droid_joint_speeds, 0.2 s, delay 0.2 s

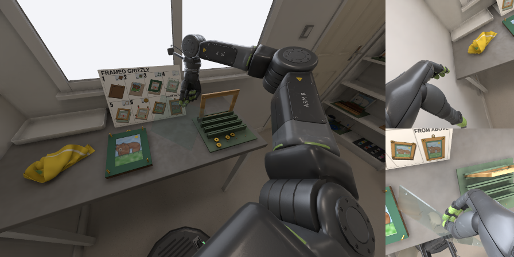R joints 122 51 -115 77 -66 91 -93, 515 -308 210, -30 63 -72, 30 -65 -70, 0, tips 15 39 124, 22 51 125, 6 50 125, -10 43 56, -22 41 51. L joints 59 120 -19 124 114 -74 21, 298 407 348, 0 0 -100, -100 0 0, 96, tips 15 12 123, 21 -106 124, 4 -106 125, -13 -107 122, -28 -104 102. Torso joints 230. Base. Head -36 41. Camera 109 -49 540, 55 -45 -71, -59 -81 6

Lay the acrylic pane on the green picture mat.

[-0.26, 0.05, 0.13, 0.07, 0.37, -0.34, 0.43, 1.00, 0.000, 0.000, 0.000, 0.000, 0.000, 0.000, -0.001, 0.010, 0.005, 0.000, 0.000, 0.000, 0.000, 0.000, 0.000, 0.00, 0.00, 0.00, 0.00, 0.00, 0.00, 0.00, 0.00, 0.000, 0.000, 0.000, 0.000, 0.000, 0.000, 0.000, 0.000, 0.000, 0.000, 0.000, 0.000, 0.000, 0.000, 0.000, 0.000, 0.000, 0.000, 0.00, 0.00, 0.00]
